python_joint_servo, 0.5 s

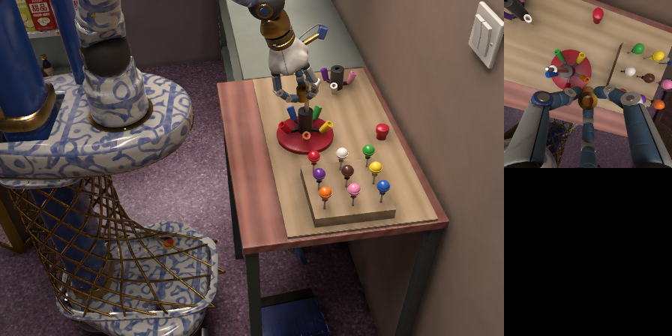R joints 63 16 55 118 -6 36 90, 498 -70 199, 31 11 -94, -9 -99 -14, 21, tips 0 -18 146, 15 9 145, -16 9 146. Torso joints 543. Base. Camera 390 -1074 916, -1 73 -69, 100 -2 -4
arm.servo_j([1.099, 0.287, 0.954, 2.056, -0.111, 0.627, 1.569])
arm.gripper.move(0.021)
arm.move_thumb(0.000, -0.018, 0.146)
arm.move_index(0.015, 0.009, 0.145)
arm.move_middle(-0.016, 0.009, 0.146)
torso.move(0.543)
base.move(0.000, 0.000, 0.000)

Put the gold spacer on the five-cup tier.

arm.servo_j([1.050, 0.246, 1.055, 1.975, -0.086, 0.735, 1.596])
arm.gripper.move(0.006)
arm.move_thumb(0.000, -0.005, 0.139)
arm.move_index(0.000, -0.001, 0.136)
arm.move_middle(0.002, -0.001, 0.135)
